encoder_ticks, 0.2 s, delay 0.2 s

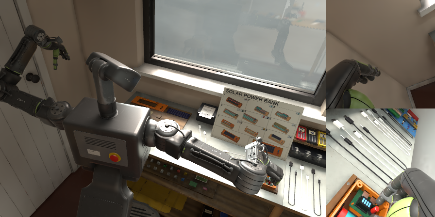R joints 95 111 -121 100 38 -70 105, 199 -705 36, -1 -8 -100, -12 -99 8, 7, tips 15 31 124, 15 63 125, 7 44 67, -10 42 60, -22 41 55. L joints 110 83 -68 102 89 -96 18, 400 445 395, 0 0 -100, -100 0 0, 96, tips 15 12 123, 21 -106 124, 4 -106 125, -13 -107 122, -28 -104 102. Torso joints 390. Base. Camera -596 -346 1006, 77 17 -62, 24 -97 3
3128,3314,677,3183,2485,1255,3246,7,15,31,124,15,63,125,7,44,67,-10,42,60,-22,41,55,3305,2994,1280,3205,3065,952,2254,96,15,12,123,21,-106,124,4,-106,125,-13,-107,122,-28,-104,102,390,0,0,2048

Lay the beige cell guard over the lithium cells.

3125,3325,707,3195,2493,1236,3225,6,15,31,124,16,62,126,7,42,71,-10,41,65,-21,39,59,3305,2994,1280,3205,3065,952,2254,96,15,12,123,21,-106,124,4,-106,125,-13,-107,122,-28,-104,102,390,0,0,2048
